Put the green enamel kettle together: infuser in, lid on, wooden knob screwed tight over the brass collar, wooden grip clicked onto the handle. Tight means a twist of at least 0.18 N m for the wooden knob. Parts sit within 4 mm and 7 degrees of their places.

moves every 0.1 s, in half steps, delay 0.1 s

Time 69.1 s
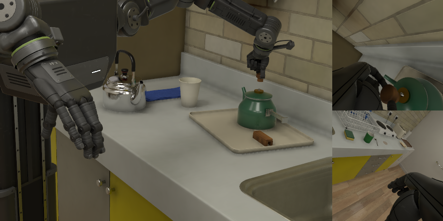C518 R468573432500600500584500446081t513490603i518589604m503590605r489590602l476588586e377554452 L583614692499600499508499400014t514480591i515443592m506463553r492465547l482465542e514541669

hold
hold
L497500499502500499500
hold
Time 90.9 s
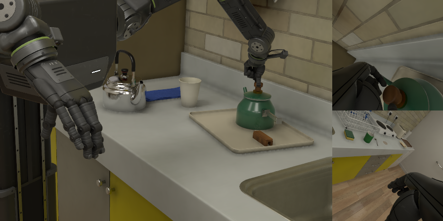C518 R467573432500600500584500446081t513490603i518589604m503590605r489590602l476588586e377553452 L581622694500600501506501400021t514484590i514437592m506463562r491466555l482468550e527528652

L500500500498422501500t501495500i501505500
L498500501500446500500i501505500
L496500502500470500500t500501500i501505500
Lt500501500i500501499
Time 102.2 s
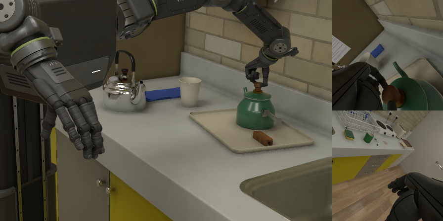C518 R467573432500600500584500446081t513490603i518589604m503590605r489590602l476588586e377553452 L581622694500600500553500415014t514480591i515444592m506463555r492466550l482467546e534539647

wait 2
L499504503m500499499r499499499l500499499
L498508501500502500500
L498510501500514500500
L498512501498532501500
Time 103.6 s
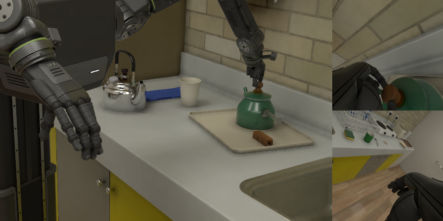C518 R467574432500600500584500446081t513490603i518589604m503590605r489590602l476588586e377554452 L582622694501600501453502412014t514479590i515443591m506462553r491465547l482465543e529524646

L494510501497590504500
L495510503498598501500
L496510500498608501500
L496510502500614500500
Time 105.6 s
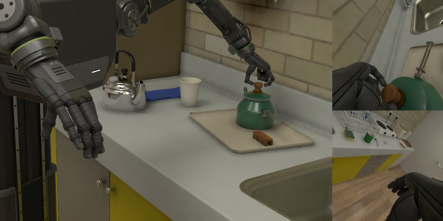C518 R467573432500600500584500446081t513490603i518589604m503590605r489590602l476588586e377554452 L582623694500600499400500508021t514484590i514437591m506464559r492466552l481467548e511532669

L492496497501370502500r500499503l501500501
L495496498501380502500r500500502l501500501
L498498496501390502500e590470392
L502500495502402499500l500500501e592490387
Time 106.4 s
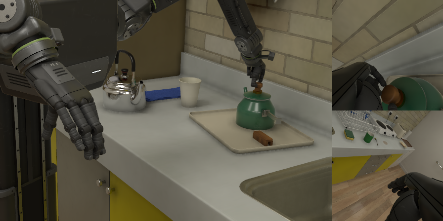C518 R468573432500600500584500446081t513490603i518589604m503590605r489590602l476588586e377553452 L581622694501600501461501408021t514484590i514437591m506464562r492466555l482467550e528523647

L499500498498386501500e524556504
L501500497498388501500
L499500498498404501500t500496500i500504500
L498500501500428500500t501495500i501505500
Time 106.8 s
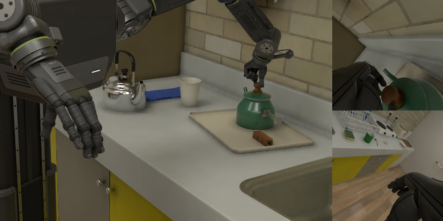C518 R467573432500600500584500446081t513490603i518589604m503590605r489590602l476588586e377554452 L582623694500600500526500403021t514484590i514437591m506464562r492466555l482467550e531531647

L495500503500450500500
L495498503t500499500i500505500
L495498503500490500500t500499499i500503499
Lt500492497i501507497m500500498r500500498l500500498
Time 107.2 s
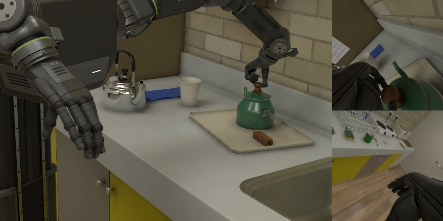C518 R468573432500600500584500446081t513490603i518589604m503590605r489590602l476588586e377553452 L581623694500600500552500415015t514481591i514443591m506464562r492466555l482467550e534539647

Lt501486495i502511494m500500497l501500498
Lt501486495i502511495r500500497
Lt502484494i503514494m500500497l501500498
L498502501m500500497r500500498
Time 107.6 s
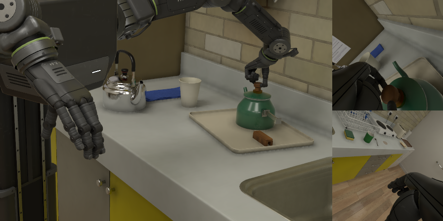C518 R468573432500600500584500446081t513490603i518589604m503590605r489590602l476588586e377554452 L581623694500600500553500415014t514480591i514444591m506464559r492466553l482467548e534540648

L498506501500504500500r500500498l500500498
L500508500500518500500m500500497r500500498l500500498
L500508500500536500500e496474495
Re500500500 L500510500500558500500m500500498r500500498l500499498e489456496
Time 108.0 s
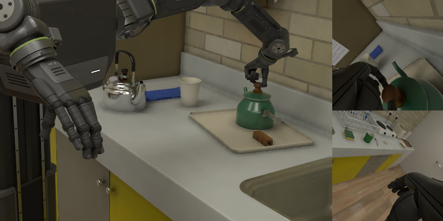C518 R467573432500600500584500446081t513490603i518589604m503590605r489590602l476588586e377554452 L581623693500600501545501410013t514480591i516443591m506464555r492467550l482467545e534538647

L500508500500578500500e483444497
L500508500498598501500m500499499r500499498e479442499
L501508502498610501500e477446498
Re500502500 L499508503498614501500e483456493
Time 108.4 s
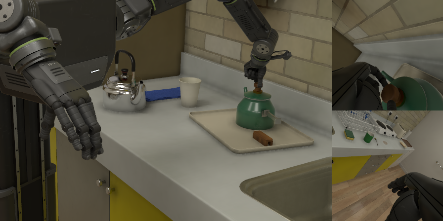C518 R467573432500600500584500446081t513490603i518589604m503590605r489590602l476588586e377554452 L581623694500600501491501400014t514479590i516443591m506463554r492466548l482466544e530527647

L499506503498614501500e480468505
L496506502498610501500
L496506500497606504500
L496508500498606501500
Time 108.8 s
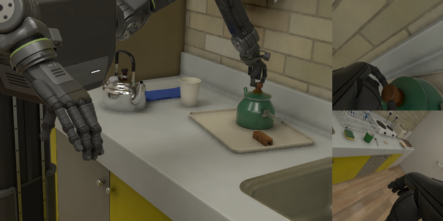C518 R468574432500600500584501446081t513490603i518589604m503590605r489590602l476588586e377554452 L582623694500600501437501423014t514479591i516443591m506463553r492466548l482466544e526523649

L496508500498612501500
L496508497498616501500
L496508497500616500500
L499508498500616500500
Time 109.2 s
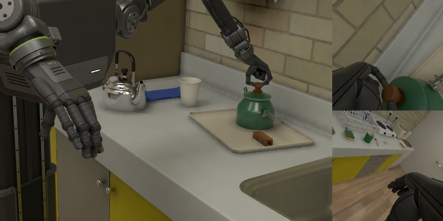C518 R467573432500600500584500446081t513490603i518589604m503590605r489590602l476588586e377554452 L582623694500600500402500480014t514479591i516443591m506463553r492466548l482466544e513527665

L499508498500616500500
L499508498500610500500
L498506496500600500500t503488495i501513494m500499499r500499499l500499499
L498506496501580502500t501495498i500505498m500500499
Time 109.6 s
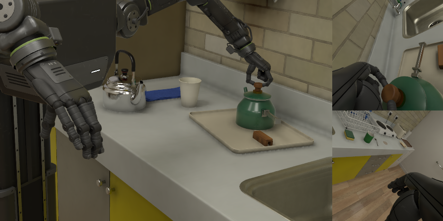C518 R467573432500600500584500446081t513490603i518589604m503590605r489590602l476588586e377554452 L583623694501600500412501547014t514479591i516443591m506463553r492466548l482466544e513538670

L496504497499560503500t500501500i500499500m500501500r500501500l500500501
L495502498499536503500t499501500m500501501r500501501l500501501
L496498500500514500500t499502500i501498500
L496496500500490500500t499503500i500498500
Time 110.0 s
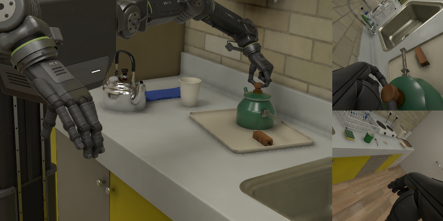C518 R467573432500600500584500446081t513490603i518589604m503590605r489590602l476588586e377554452 L583623694500600500433500574015t514480591i516442591m506463553r492466548l482466544e515553670

L496494500500468500500t499504500i500496500
L495494503500440500500
L491496504500414500500i499498500m500500504r500500502l500500501
L488498503500390500500i498499500m500500505r500499504
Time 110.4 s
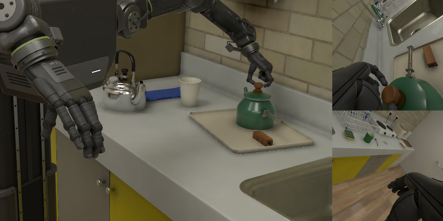C518 R467573432500600500584500446081t513490603i518589604m503590605r489590602l476588586e377554452 L583623694500600500417500556021t513484591i516438591m506463554r492466548l482466544e514546670

L487498502500376500500m500500505r500500504l501501504
L489498501500368500500m500500505
L490498498500368500500t500499500r500500502l500500503
L494496496502376499500l500500501
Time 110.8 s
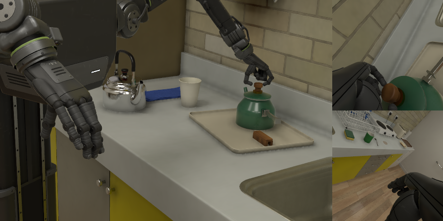C518 R467573432500600500584500446081t513490603i518589604m503590605r489590602l476588586e377554452 L581623694500600499404500473021t513484591i514437591m506464561r492466553l482467548e513526665

L496496497503388501500r500500502l500500501
L498498496501400502500l500500501e610484364
L504502494502414499500l500500501
L506504490502426499500r500500501l500500501
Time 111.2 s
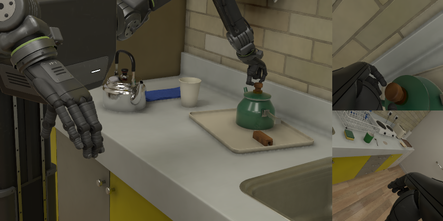C518 R467573432500600500584500446081t513490603i518589604m503590605r489590602l476588586e377554452 L581622695500600500435500424021t513484591i514437591m506464562r492466555l482467549e523522652

L501504493500432500500
L496502497498422501500
L498500501498402501500
L500500500498388501500e524558504
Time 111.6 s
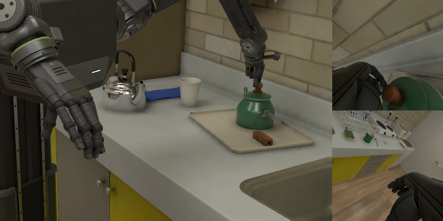C518 R467573432500600500584500446081t513490603i518589604m503590605r489590602l476588586e377553452 L581622694500600501486501401021t513484591i514437591m506464562r492466555l482467550e529526647

L499500498498390501500
L499500498500408500500t501495500i500505500
L496500502500432500500
L495498503500456500500i500505500
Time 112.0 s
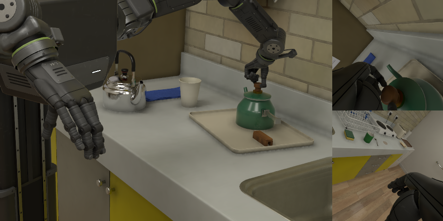C518 R468573432500600500584500446081t513490603i518589604m503590605r489590602l476588586e377554452 L582623693500600500540500408017t514481591i514440591m506464562r492466555l482467550e533534647

L495498503500478500500t500502500i500501500
Lt500497498i501505498r500500499
Lt501490496i502510495m500500497r500500497l500500498
Lt501485495i502513494l501500498
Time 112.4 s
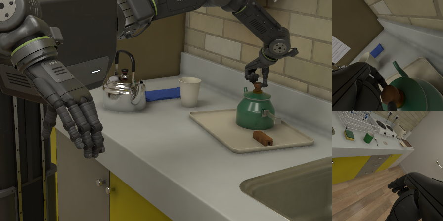C518 R468573432500600500584500446081t513490603i518589604m503590605r489590602l476588586e377554452 L581623694500600500553500415014t514481590i514444591m506463562r492466555l482467550e534539647

hold
L496500502t502484494i503514494m500500497r500500498l501499498
L496504502r500500498l500500498
L496506502500506500500i503515493m500500497r500500498l500500498
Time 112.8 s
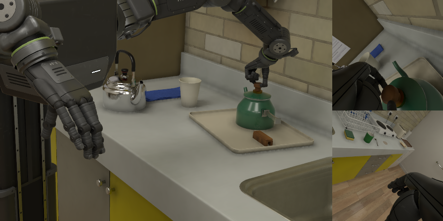C518 R468573432500600500584500446081t513490603i518589604m503590605r489590602l476588586e377554452 L581623693500600500553500415014t514480591i515444591m506463558r492466552l483466547e534539647

L498508501500520500500m500500497r499500498l500500498
L498508501500540500500
L500508500500562500500m500500498r500500498l500500498e488454497
L500508500500582500500e482444495
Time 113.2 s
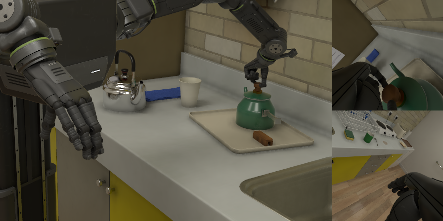C518 R467573432500600500584500446081t513490603i518589604m503590605r489590602l476588586e377554452 L581623693500600501534501406014t514480591i516443591m506463554r492466549l482466545e533535647

L500508500498600501500e479442494
Re498498501 L498508501498610501500m500499499r500499499l500499499
L498508501500614500500
L496506502500612500500e477472513
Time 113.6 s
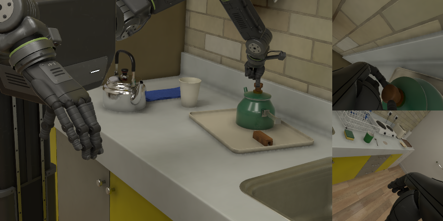C518 R467573432500600500584500446081t513490603i518589604m503590605r489590602l476588586e377554452 L582623694501600501471502404014t514479590i516443591m506463553r492465548l482466543e529525646

L496506500499606503500
L496506500497602504500r499499499l500499500
L496508500497604504500
L496508500498610501500
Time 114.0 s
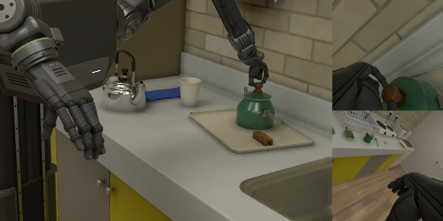C518 R468573432500600500584500446081t513490603i518589604m503590605r489590602l476588586e377554452 L582623694500600500424500435014t514479591i516443591m506462553r491465547l482465543e522523654

L496508500500614500500
L497508499500616500500
L497508499500618500500
L497508499500616500500
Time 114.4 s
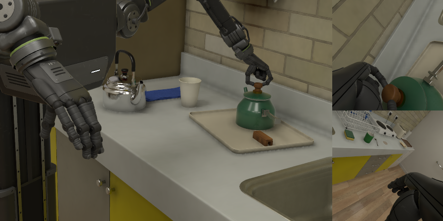C518 R467573432500600500584500446081t513490603i518589604m503590605r489590602l476588586e377554452 L582623694500600500400500499014t514479591i516443591m506462553r491464547l481465543e512529667

L499508498500608500500
L499506498500596500500t501489496i501512495
L498506496501578502500t500496499i500504499
L496504497501558502500t500501500i500499500
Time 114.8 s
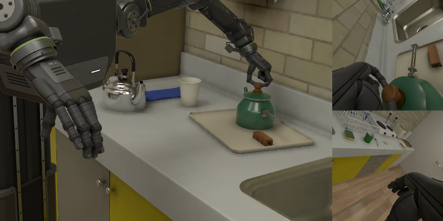C518 R467573432500600500584500446081t513490603i518589604m503590605r489590602l476588586e377554452 L583623694501600500420501560014t514479591i515443591m506462553r491464547l481465543e514543670

L496502500499534503500
L496496500498512501500t500502500i501498500
L494494501500488500500t499503500i500498500
L495494503499466498500t499505500i500496500
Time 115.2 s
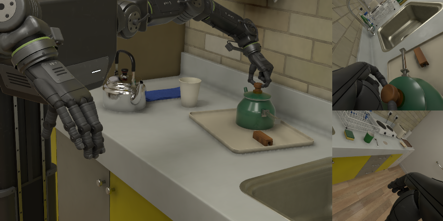C518 R468573432500600500584500446081t513490603i518589604m503590605r489590602l476588586e377554452 L583623693500600500432500574017t514481591i516441591m506462553r491464547l481465543e515553671

L493496503500436500500t499503500
L493498503500410500500t500501500i499498500m500501504r500502502l500500502
L490498503500388500500m500500505r500502505l501502504
L487498502500376500500m500500506l501502505
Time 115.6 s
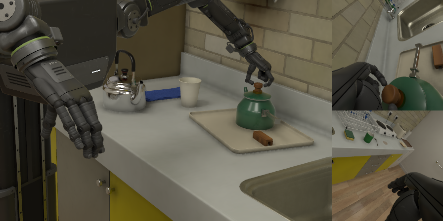C518 R467573432500600500584500446081t513490603i518589604m503590605r489590602l476588586e377554452 L583623694500600500408500540021t513484591i515438591m506463555r491466548l481465544e513540670

L488496499500370500500i499500500m499500505
L490498498501370502500m499501504r500500502
L495496498503378501500l500500501
L496498497503388501500r500500502l500500501
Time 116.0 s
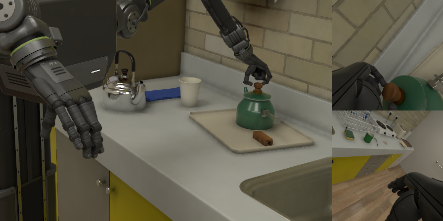C518 R467573432500600500584500446081t513490603i518589604m503590605r489590602l476588586e377554452 L581622694500600499408500462021t514484591i514438591m505464561r491466553l482467548e513526665

L499498494502400499500m500500501l500500501e608486365
L503502492502414499500r500500502e584502393
Re498496501 L505504491502424499500e545514447
L501504493498428501500e514516491
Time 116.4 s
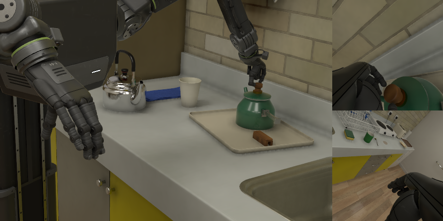C518 R468574432499600500584501446081t513490603i518589604m503590605r489590602l476588586e376552452 L581622694501600501451501413021t514484591i514438591m505464562r491467555l482467549e529522645

Re504508498 L497502499498416501500
L498500501498396501500
L499500498500388500500
L499500498500392500500t500499500l501501501
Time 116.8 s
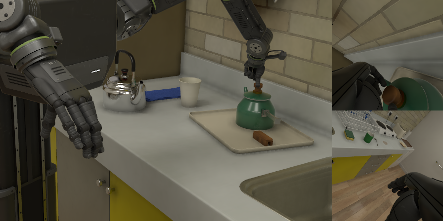C518 R467573432500600500584500446081t513490603i518589604m503590605r489590602l476588586e377553452 L581622694500600501499501400021t514484591i514438591m505464562r491467555l482467549e530526646

L497500499500412500500t501495500i501505500
L496500502498436501500
L495498503499462498500t500496500i500505500
L495498503499482498500t500501500i499500500
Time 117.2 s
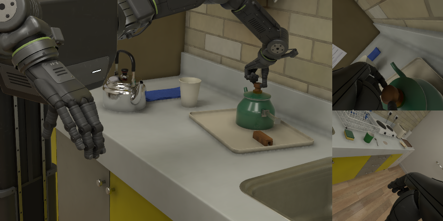C518 R468573432500600500584500446081t513490603i518589604m503590605r489590602l476588586e377553452 L581623693499600500549500413015t514481591i515442591m505464562r491467555l482467550e534537647

Lt500495498i501505498m500500499r500500499l500500499
Lt501489496i502510495m501500497r500500497l500500498
Lt501486495i502513494
Lm500500497l501500498
